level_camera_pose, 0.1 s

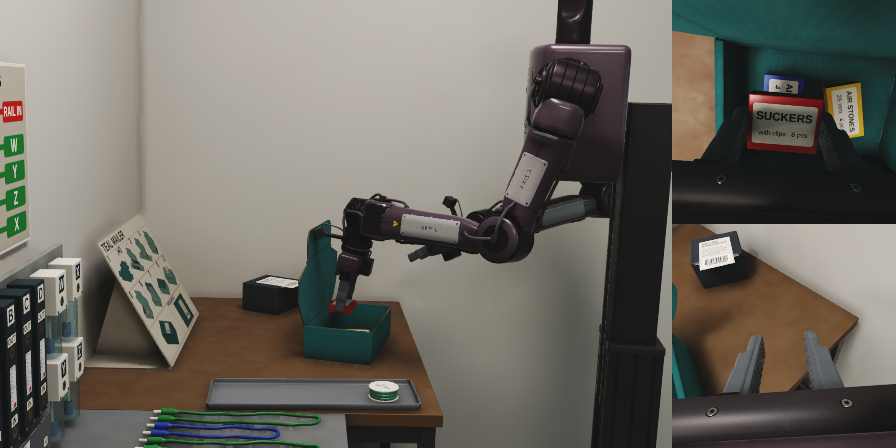R 220 410 2061, -65 50 57, 65 0 76, 34. L 30 473 1812, -18 98 5, 24 0 97, 59. Base. Camera 589, 0 16 99, 100 -3 0
R555603765435550557565500576034 L507618703482598505524500597059 B500500500

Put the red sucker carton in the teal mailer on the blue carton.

L507622703482598505524500597056
